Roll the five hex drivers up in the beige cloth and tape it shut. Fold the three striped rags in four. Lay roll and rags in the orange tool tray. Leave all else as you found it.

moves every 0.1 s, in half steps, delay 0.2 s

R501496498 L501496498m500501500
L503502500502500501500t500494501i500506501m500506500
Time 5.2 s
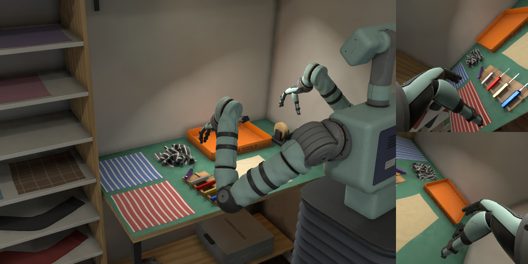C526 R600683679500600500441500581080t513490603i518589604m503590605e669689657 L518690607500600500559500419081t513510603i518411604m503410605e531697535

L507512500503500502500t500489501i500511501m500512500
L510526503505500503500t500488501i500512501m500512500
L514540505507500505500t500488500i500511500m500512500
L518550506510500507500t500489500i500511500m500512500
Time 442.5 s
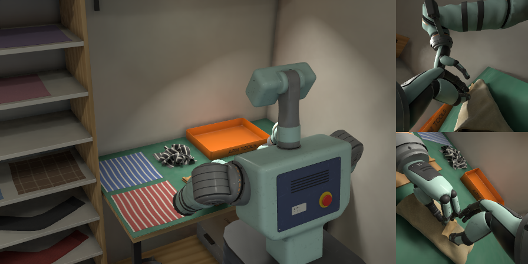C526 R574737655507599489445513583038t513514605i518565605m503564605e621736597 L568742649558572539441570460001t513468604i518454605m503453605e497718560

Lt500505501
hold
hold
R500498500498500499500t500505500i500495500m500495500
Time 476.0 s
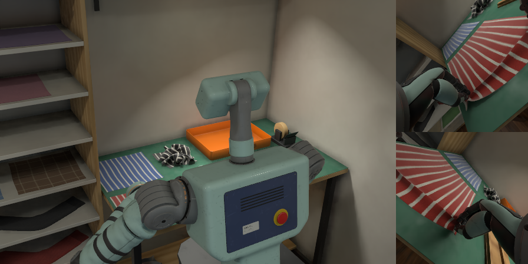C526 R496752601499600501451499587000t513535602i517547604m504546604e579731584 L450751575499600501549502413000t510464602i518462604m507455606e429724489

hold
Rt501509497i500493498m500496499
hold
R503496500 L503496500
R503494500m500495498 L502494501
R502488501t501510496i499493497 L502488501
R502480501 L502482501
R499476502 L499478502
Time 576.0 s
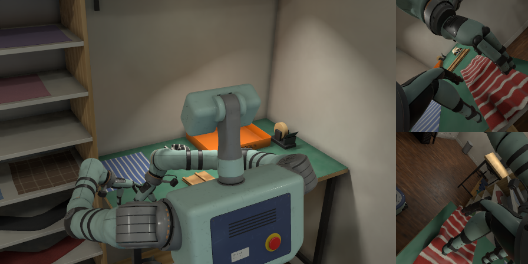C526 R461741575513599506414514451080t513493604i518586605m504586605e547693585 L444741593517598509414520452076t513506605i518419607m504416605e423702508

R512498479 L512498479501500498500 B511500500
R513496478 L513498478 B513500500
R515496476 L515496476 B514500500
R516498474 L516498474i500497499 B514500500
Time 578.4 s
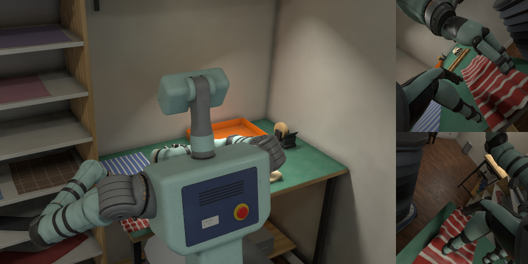C526 R461741575513599506414514451080t513493604i518586605m504586605e540696617 L444741593518598510415520452077t513506605i518418606m504416605e396712510

hold
hold
hold
R495498497502500497500t500505500i500496500m500495500 L498498496502500497500t500495500i500501499m500506500
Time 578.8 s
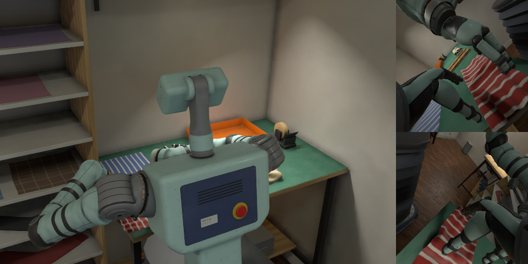C526 R461741575513599506414514451080t513493604i518586605m504586605e540696618 L444741593518598510415521452077t513506605i518417606m504416605e395712510

R487498494506500492500t500511500i500491500m500489500 L493498493506500492500t500489500i500506499m500512500
R478498487508500486500t499511500i500490500m500488500 L485498487508500486500t500489500i500506499m500512500
R469500481511500481500t499510500i500490500m500488500 L478498482511500481500t500491499i500505498m500510500
R463498479513500478500t500504500i500491500m500495500 L478500479513500478500t500497499i500507499m500505500
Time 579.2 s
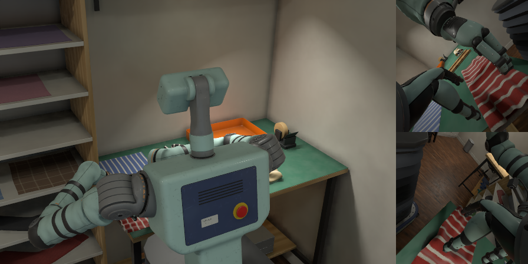C526 R459742574517598509415520452065t513501605i517579606m504578605e533693617 L443741592522597513415526453063t513498605i518422607m504424605e396714507

R462498478515500476500t500504500i500497500m500495500 L478500479513500478500t500496500i500504500m500503500
R462500478515500476500t500503500i500497500 L477500481513500478500t500497500i500505500
R462500481515502479500i500499500m500498500 L477502481512500476500t500496500i500501500m500501500
R467502481514500480500t500500499 L481504482512500476500t500492500i500505500m500503500
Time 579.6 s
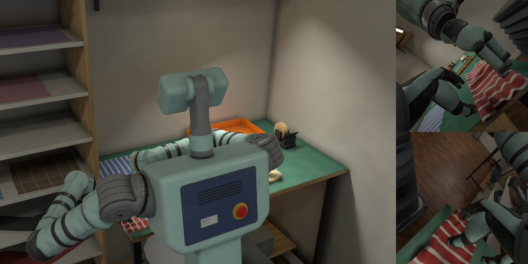C526 R452742571532593517419537454050t513507605i517570606m504570605e519688612 L438741589536591520420542456050t513493604i518429605m504431605e397717500

R471504482511500481500t500501500m500499500 L484506484511500481500t500499500i500501500m500501500
R481510489509500487500t500508499i500495499m500497499 L489512487506500487500i500501500
R492518494506500495500t500502500i500499500m500499500 L497518493505500493500m500499500
R500522497t500499500m500501500 L501524498502500497500
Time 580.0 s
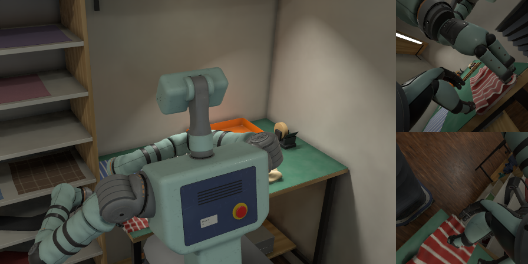C526 R444743567549583527427556460046t513510604i517569606m504568605e502682600 L433743585552580529430560461042t513487604i518432605m504433605e401722493

R501526498t500497500 L502526501
R503526500 L504524501
R503524500 L504522498
R503518500500500500500 L501518498
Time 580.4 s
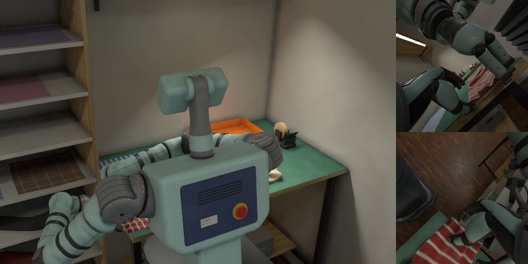C526 R443749567550582528428558461044t513511604i517568606m504568605e501686598 L433749584554578530431562462044t513489604i518432605m504432605e404725494

R503510500 L503510500
R503502500
L503498500
L503498500
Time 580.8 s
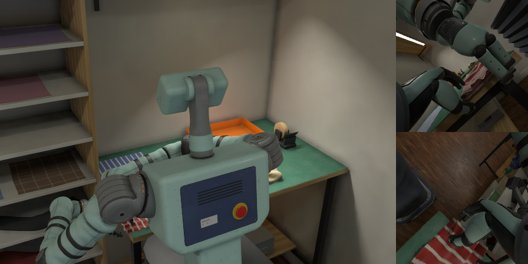C526 R443753567550582528428558461045t513511604i517568606m504568605e501688597 L433753584554579530431562462044t513489604i518432605m504432605e405726494

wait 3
L503496500
hold
hold
R506498502 L506496502
R509498504 L509496504
R511496505 L511496505
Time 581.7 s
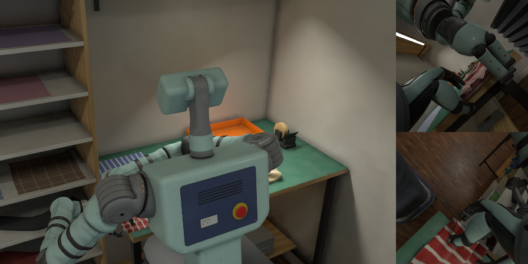C526 R444753567550582528428558461045t513511604i517568606m504568605e501688597 L434753585554579530431562462044t513489604i518432605m504432605e405726494

R510496507 L511496505
R511496508 L513496506
R513496506 L513496506
R511496505 L512494504
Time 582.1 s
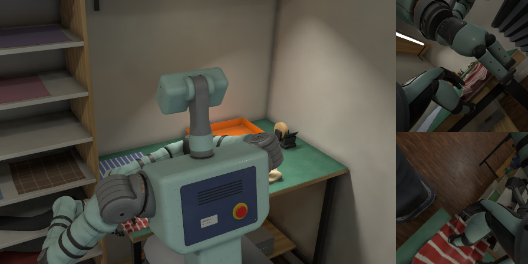C526 R445753568550582528428557461045t513511604i517568606m504568605e502688599 L435753586554579530431562462044t513489604i518432605m504432605e406726495

R509494504 L510492503
R506492502 L506492502
R503490500499500502500 L504490501
R503488500 L503488500
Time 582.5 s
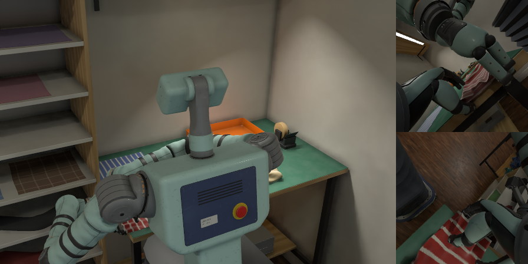C526 R447752570550582528428557461045t513511604i517568606m504568605e504687601 L437752587554579530431562462044t513489604i518432605m504432605e406726496

R503488500500500500500 L503488500
R503490500 L503490500
R503492500 L503492500
R503494500
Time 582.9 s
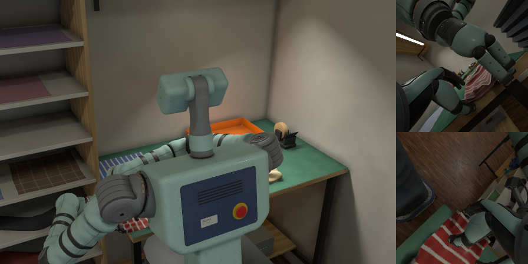C526 R447751570550582528428557460045t513511604i517568606m504568605e504686602 L438750587554579530431562462045t513490604i518432605m504432605e406726496

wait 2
Rt500505500i500495500m500495500 Lt500494500i500505500m500505500
hold
Rt500505500i500495500m500495500 Lt500499500i500505500m500505500
Rt500504500i500493500m500495500 Lt500501500i500505500m500505500
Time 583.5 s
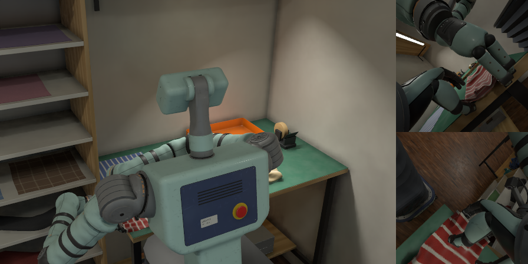C526 R447750570550582528428557460040t513513604i517566606m504566605e504686602 L438750587554579530431562462041t513488604i518434605m504434605e405726496

Rt500504500i500499500m499500500 Li500505500m500505500
Rt500504500 Li500505500m500505500
Rt500504500 Li500505500m500505500
Rt500504500 Li500505500m500505500
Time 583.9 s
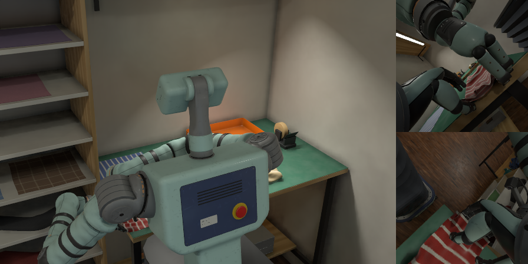C526 R447750569550582528428557460033t513518604i517563606m503564606e504686602 L437750587554579530431562462036t513489605i517440605m504441605e405726496

Rt500504500m501500500 Li500506500m500505500
Rt500504500 Li500506500m500505500
Rt500503500 Li500506500m500505500
Rt500503500 Li500506500m500505500
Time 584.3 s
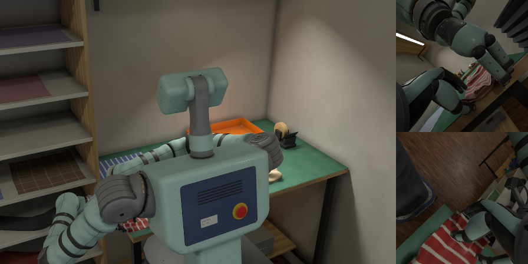C526 R447750570550582528428557460029t513522604i517564606m503564605e504686602 L438750587554579530431562462030t513489605i517447606m504447605e405726496

Rt500503500 Li500506500m500505500
Li500506500m500505500
Rt500503500 Li500507499m500505500
Rt500503500 Li500507498m500505500
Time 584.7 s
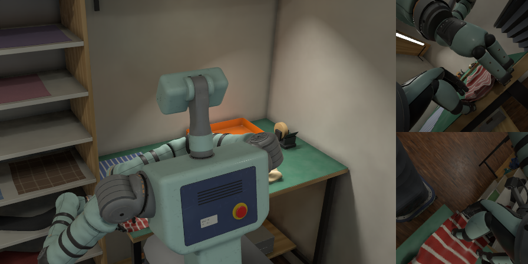C526 R447750570550582528428557460026t513526604i517564606m504565605e504686602 L438750587554579530431562462023t513489605i518454606m504453605e405726496

Lm500505500
Rt499503500 Lm500505500
Rt499503500 Lt500492500m500501499
Rt500503500 Lt500487499i500503499m500501498
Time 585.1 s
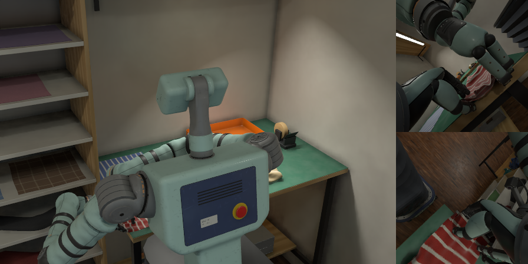C526 R447750570550582528428557460023t513529604i517564606m504565605e504686602 L438750587554579530431562462017t513489605i518461604m504459606e405726496

Rt500503500 Lt500487499m500501499
Rt500503500 Li500503499m500502500
Rt500503500 Lt501488499i499503499m500503500
Rt500504500 Lt501487498m500503500
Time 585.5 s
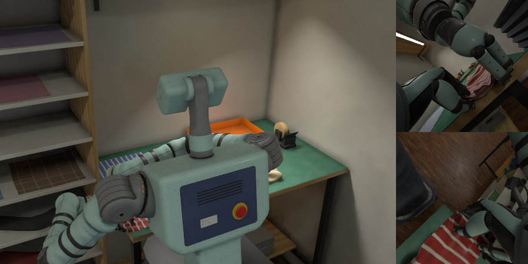C526 R447750569550582528428557460019t513532604i517564606m504564605e504686602 L437750587554579530431562462010t513485605i518464603m504461604e405726496

hold
Rt500504500
Rt500504500
Rt500504500
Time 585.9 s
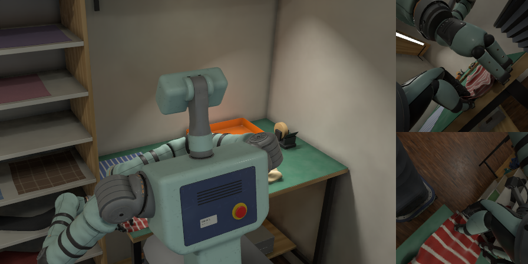C526 R447750569550582528428557460015t513536605i517564606m504564605e504686602 L437750587554579530431561462007t513484605i517466602m504464604e405726496

Rt500503498i500495499m500498499
Rt501507497i500491498m500495499
Ri500492499
Rt500504499
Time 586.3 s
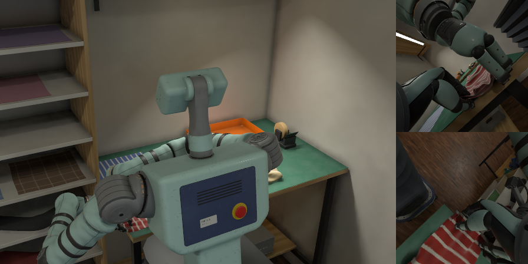C526 R447750569550582528428557460009t513541604i517563605m504564605e504686602 L437750587554579530431561462006t513484605i517466602m504464604e405726496

hold
hold
L506494502
R504498501t500501500i500495499m500497500
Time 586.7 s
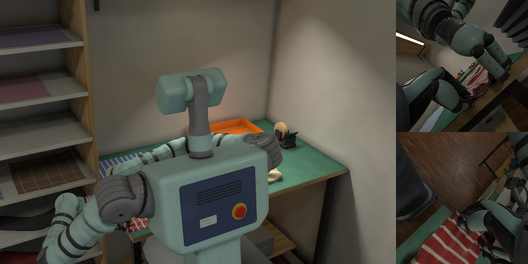C526 R447750569550582528428557460002t513546602i517559605m504561605e504686602 L437750587554579530431561462006t513484605i517466602m504464604e405726496

L506494499
R503496500
Ri500495499 L504494501
R503496500t500502499m500497499 L503494500t501488498m500501499
Lt500489498i500501499
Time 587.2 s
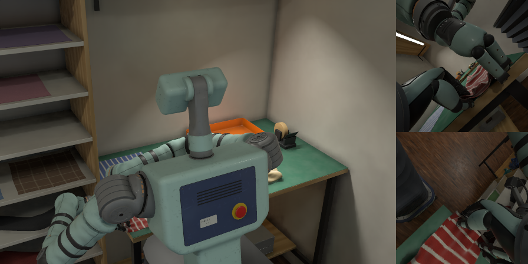C526 R446750569550582528428557460001t513546603i517558605m504561605e504686601 L437750587554579530431562462003t513481604i517466602m504464604e405726495

R501496498 L503496500t500492499
L503496500
R501496498 Li500501500
Ri500496499 L503496500
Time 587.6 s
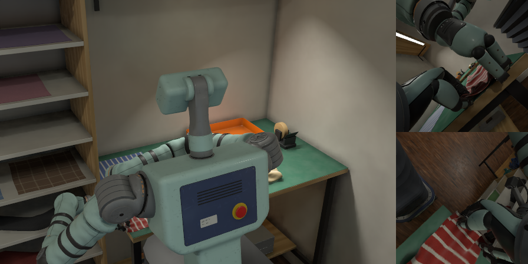C526 R446750569550582528428557460000t513545603i518557605m504559605e504686601 L436750587554579530431561462001t513479604i517466602m504465604e405726495

R500496497t500503499i500495499m500499500 L501496498i500501500
Rt501504499 Lt500492498
Rt501506498i500494499m500498500 L501496498
R501498498t501507497i500493498
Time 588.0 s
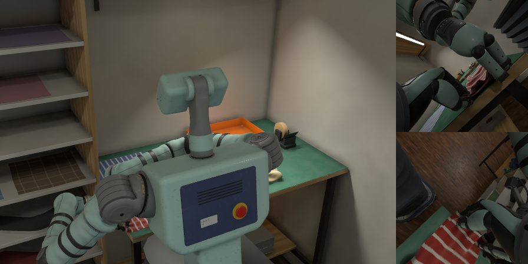C526 R446750569550582528428557460000t513545603i518557605m504558605e503686601 L436750586554579530431562462000t513477604i517465603m504465604e405726495

R500496497t501508496m500497499 L500496497t501492498i500502499
Rt501509496i499491498 Lt501491498i500503499
Rt501510496 Lt501490498i499504498m500501500
Rt502511495i499490497m500497499 Lt501490497
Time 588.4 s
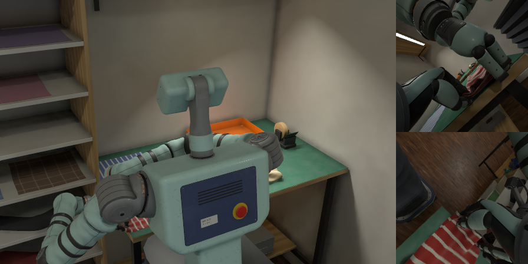C526 R445750569550582528428557460000t513546603i518556605m504556604e503686600 L436749586554579530431562462000t513476604i518464603m504465604e405725495

Rt502512494 Lt501488496i499505497m500502499
Lt501487496i500506497
Lt501486496i500506497
Lt502484496i500507497m501502499
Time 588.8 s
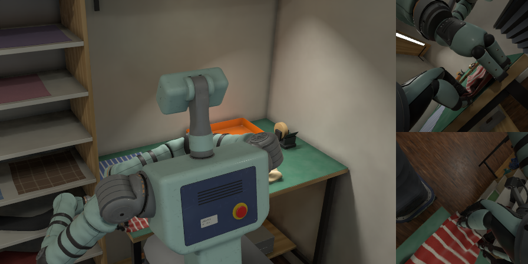C526 R445750569550582528428557460000t513546603i517556605m504556604e503686600 L436749586554579530431562462000t512476604i516465603m503465604e405725495

Lt502484495
hold
Lt501484495m500503498
R503494500499500502500 L503494500499500502500
R503490500497500505500 L504490501
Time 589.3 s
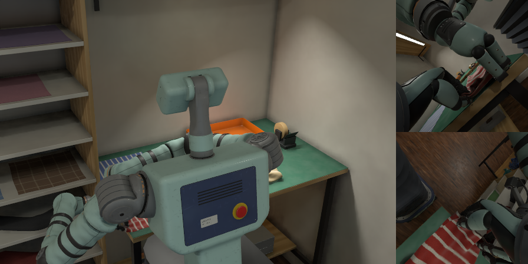C526 R445750569550582528428557460000t513546603i517556605m504556604e503686600 L436749586554579530431562462000t513476604i518465603m504465604e405725495

R504484501496500509500 L506484502499502504500
R508478503495500511500 L508478503498502506500
R515474506494500513500 L514474508495500507500
R523470509492500514500 L519470511495500507500
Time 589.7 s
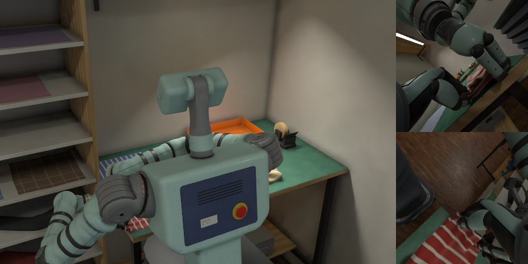C526 R446748569546585526426553459000t513546603i517556605m504556604e506685604 L436747586552580529430560462000t513476604i518465603m504465604e403724496

R528468512490500515500t502512495 L525468513498500506500
R530466516490500515500 L530466514498500506500
R531464515491500516500 L531464515497500505500
R533464516491500516500 L531462515497500505500
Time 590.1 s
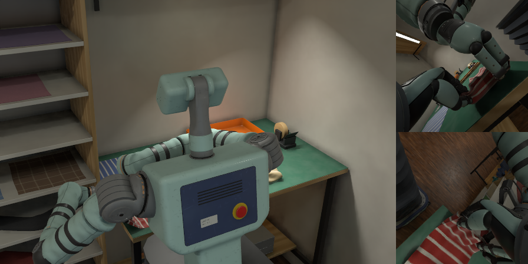C526 R450742571536591520420541456000t513546603i517556605m504556604e516685612 L440742589548583527427555460000t513476604i518465603m504465604e401722499

R534462517491500513500i500489497 L532460518498500506500
R536458518492500511500e558500526 L533458519
R538458519494500513500 L534458517498500503500
R536456518494500513500 L534456517498500503500
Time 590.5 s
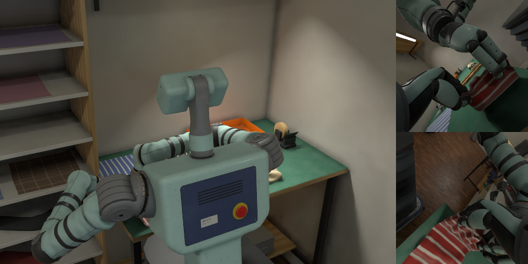C526 R456734575525596514416528454000t513546603i518557605m504557604e529684619 L447734593545586525425551459000t513476604i518465603m504465604e399718504

R535456520492500511500 L533456519498500503500
R536458518491500513500 L533456519499500504500
R538458519492500514500 L535458520
R536458518492500511500 L536458518499500502500
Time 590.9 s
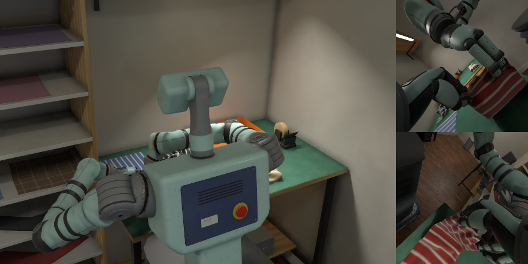C526 R464725579514599508414517452000t513546603i518557605m504557604e543683623 L454725597542588523423548458000t513476604i518465603m504465604e398714512

R535458520492500511500 L534458517498500503500
R537460521492500514500 L533458519
R537462521492500514500 L535458520499500502500
R537462521491500513500 L535460520498500503500
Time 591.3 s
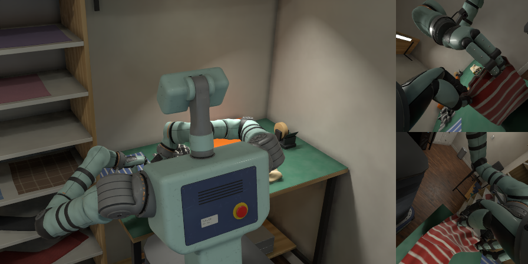C526 R470717583505600503413506452000t513546603i518557605m504557604e553681624 L461717601541589522422546457000t513476604i518465603m504465604e398710519

R537462521491500513500 L535460520
R537462521492500514500 L535460520500500503500
R535460520492500514500 L533460519500500503500
R535462520492500514500 L532460518500500503500
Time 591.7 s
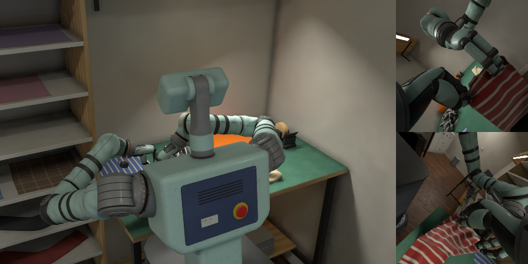C526 R479708589492600496413492452000t513546603i518557605m504557604e572679623 L469708606539590521421544456000t513476604i518465603m504465604e400703531

R531462519492500511500 L528460520
R524464517493498510500 L523462519499500502500
R519466518495498507500 L517464517
R514466518497500505500e516496494 L516464516
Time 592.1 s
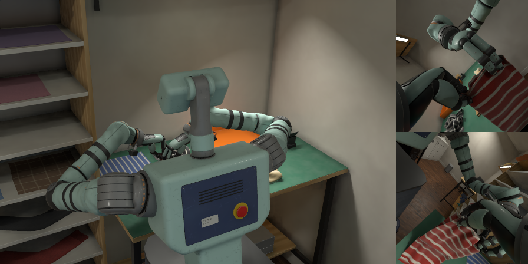C526 R485700593483598491414481453000t513546603i518556605m504557604e581678621 L475701610537591520421542456000t513476604i518465603m504465604e402698538

R512466514 L512466514
R512468514498500503500 L510468514
R507474510 L509474511
R505482506499500502500 L505482506
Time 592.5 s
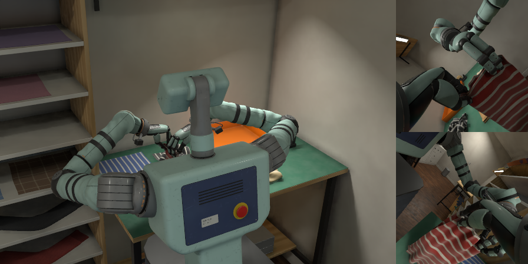C526 R489693598479597488415476453000t513546603i518556605m504557604e587675619 L479693615537591520420541456000t513476604i518465603m504465604e405691545

R503488502 L502488501
hold
hold
hold
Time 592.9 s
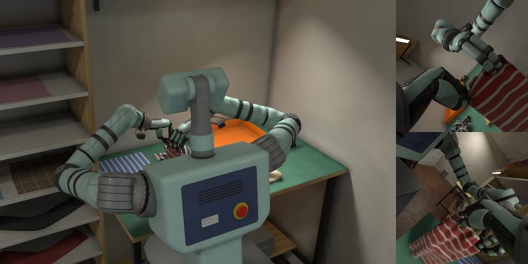C526 R490690599477597487416474453000t513546603i518556605m504557604e588674619 L480690617537591520420542456000t513476604i518465603m504465604e405690546

hold
R499498494 L498498496
R497498493
L498498496
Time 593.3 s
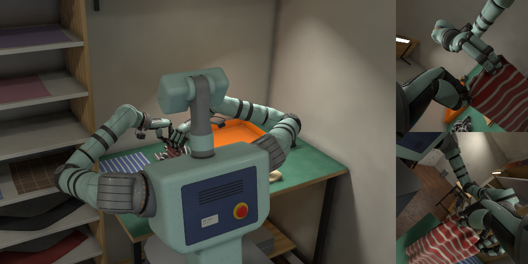C526 R490690599478597487415474453000t513546603i518556605m504557604e588674619 L480690617537591520420542456000t513476604i518465603m504465604e405690546

hold
hold
hold
hold
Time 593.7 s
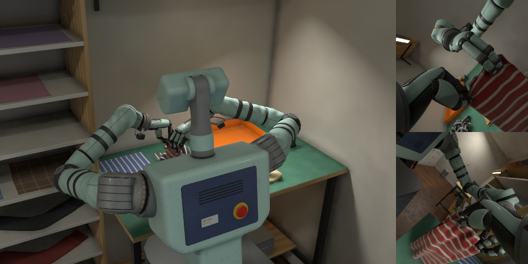C526 R490690599478597487415474453000t513546603i518556605m504557605e587674619 L480690616537591520420542456000t513476604i518465603m504465604e405690546

hold
hold
hold
hold
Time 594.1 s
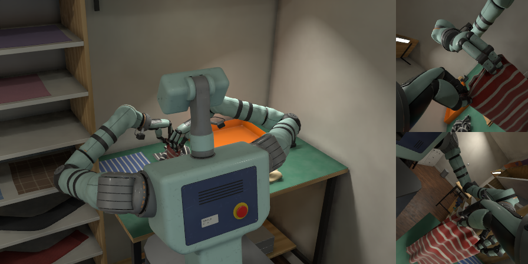C526 R490690599478597487415474453000t513546603i518556605m504557605e587674619 L480690616537591520420542456000t513476604i518465603m504465604e405690546

hold
hold
hold
B503492500
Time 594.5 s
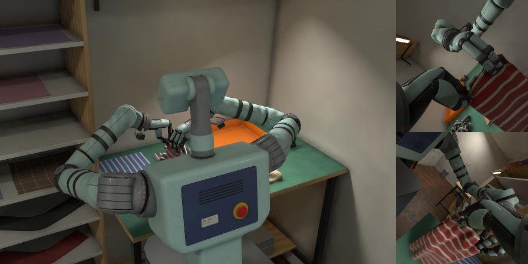C526 R490690599478597487415474453000t513546603i518556605m504557605e587674619 L480690616537591520420542456000t513476604i518465603m504465604e405690546

B508478500
B513465500
B515459500
B514461500
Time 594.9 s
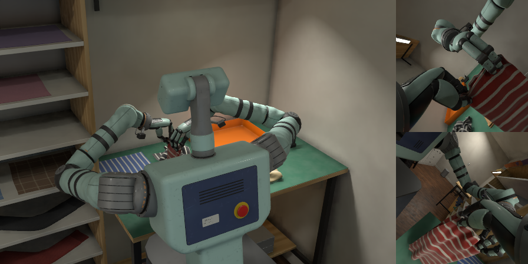C526 R491689601478597488415475453000t513546603i518556605m504557605e590675623 L481689618537591521421543456000t513476604i518465603m504465604e408690550

B510470500
B505485500
R487492481503500500500
hold
